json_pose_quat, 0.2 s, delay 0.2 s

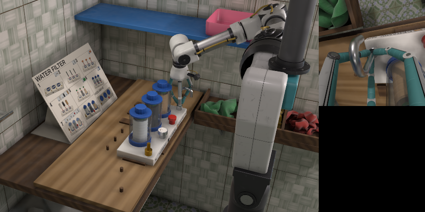R 389 -605 864, -1 -19 -98, 67 73 -15, 7, tips 0 -10 199, 10 4 198, -9 3 198. Base. Camera -25 841 1702, 29 -82 -50, -93 -36 5
{"arm": {"position": [0.389, -0.605, 0.864], "rotation": [0.032, 0.356, 0.930, -0.090], "gripper": 0.007, "thumb": [0.000, -0.010, 0.199], "index": [0.010, 0.004, 0.198], "middle": [-0.009, 0.003, 0.198]}, "base": [0.000, 0.000, 0.000]}

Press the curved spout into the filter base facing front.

{"arm": {"position": [0.392, -0.605, 0.858], "rotation": [0.031, 0.360, 0.928, -0.090], "gripper": 0.000, "thumb": [0.000, -0.006, 0.198], "index": [0.007, 0.002, 0.197], "middle": [-0.005, 0.002, 0.198]}}
